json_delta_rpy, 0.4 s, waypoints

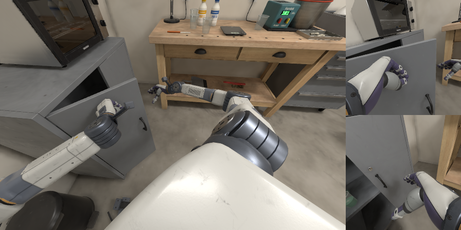R 625 -412 642, 36 69 -62, 89 -46 0, 96, tips 15 -12 123, 21 106 124, 4 107 125, -13 107 121, -28 103 103. L 525 -163 782, 34 -50 -80, -92 0 -40, 0, tips 14 -42 123, 22 -51 126, 4 -52 125, -12 -51 122, -28 -53 109. Base. Camera 102 -57 1175, 43 -48 -77, -74 -67 0

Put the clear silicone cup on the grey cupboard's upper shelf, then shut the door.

{"right": {"position": {"x": 0.0, "y": 0.1, "z": 0.2}, "thumb": {"thumb_x": 0.2, "thumb_y": 0.4, "thumb_z": -0.2}, "index": {"index_x": -0.1, "index_y": -0.4, "index_z": -0.5}, "middle": {"middle_x": 0.0, "middle_y": 0.2, "middle_z": 0.0}, "ring": {"ring_x": 0.1, "ring_y": 0.0, "ring_z": 0.0}, "little": {"little_x": -0.2, "little_y": 1.9, "little_z": -0.3}}, "left": {"position": {"x": 48.7, "y": -5.7, "z": 0.3}, "rotation": {"roll": 0.1, "pitch": -2.7, "yaw": 11.7}, "thumb": {"thumb_x": 1.0, "thumb_y": -3.0, "thumb_z": -0.1}, "index": {"index_x": -0.5, "index_y": 2.2, "index_z": -0.6}, "middle": {"middle_x": 0.0, "middle_y": 0.1, "middle_z": -0.1}, "ring": {"ring_x": 0.0, "ring_y": -0.7, "ring_z": 0.0}, "little": {"little_x": -0.1, "little_y": -0.7, "little_z": 0.0}}, "base": {"forward": 0.2, "left": 0.1, "turn_left": 0.0}}
